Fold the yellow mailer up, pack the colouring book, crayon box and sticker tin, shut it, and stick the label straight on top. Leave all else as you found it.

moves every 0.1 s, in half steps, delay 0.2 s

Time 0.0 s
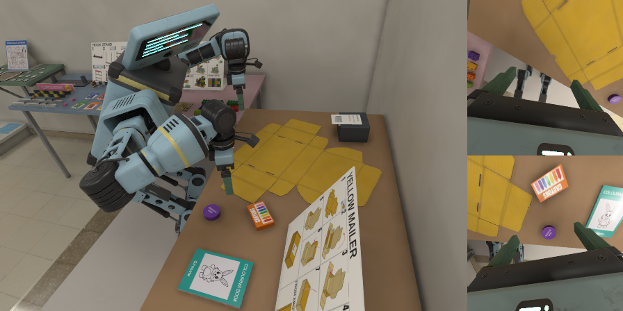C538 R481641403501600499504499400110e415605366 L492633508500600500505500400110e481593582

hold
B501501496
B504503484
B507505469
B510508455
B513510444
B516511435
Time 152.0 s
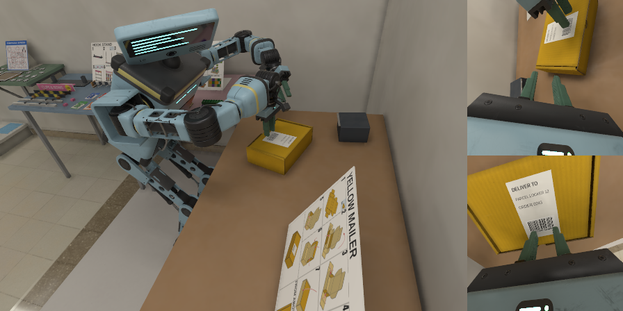C538 R517654479500600500441500419031e464605424 L541641520524556420448577538030e500610635

R448452411e439480428 Le501502499
R443468401
R445468397
R446478404
R467486442
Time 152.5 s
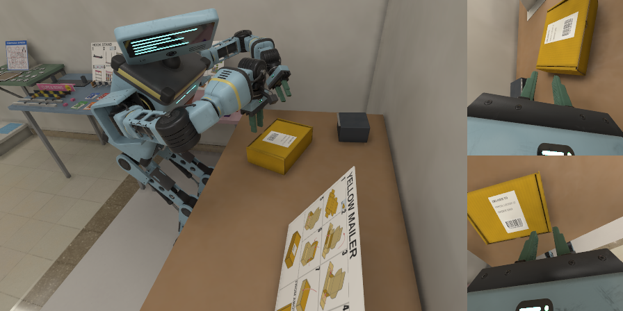C538 R502635455501600500441500419031e445598402 L540640520524556420448577538030e499609635

R489496480
R501500499
hold
hold
hold
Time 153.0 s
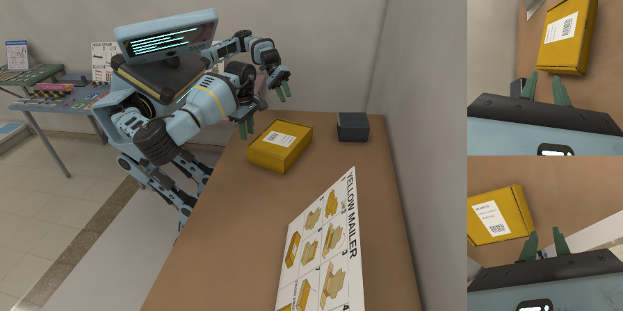C538 R496633444500600500441500419031e439598397 L541641520524556420448577538030e500609635

hold
hold
hold
hold
hold
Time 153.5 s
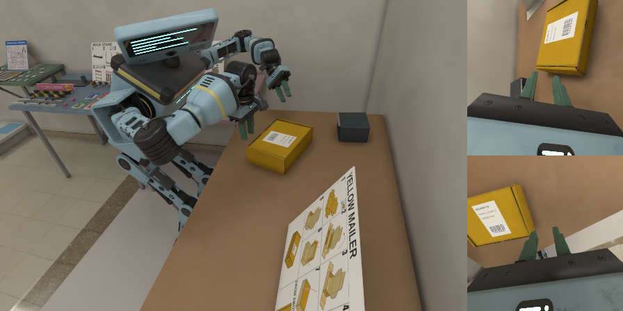C538 R496633444500600500441500419031e439598397 L540640520524556420448577538030e500609635

hold
hold
hold
hold
hold
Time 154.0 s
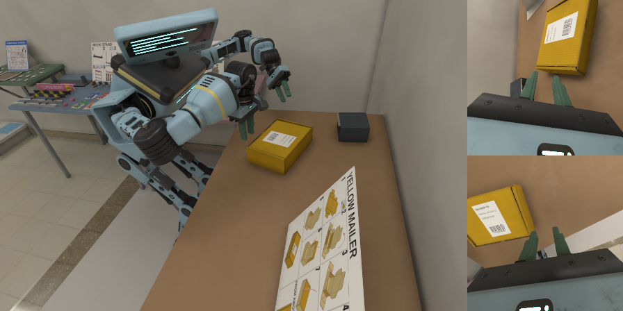C538 R496633444500600500441500419031e439598397 L540640520524556420448577538030e500609635

done
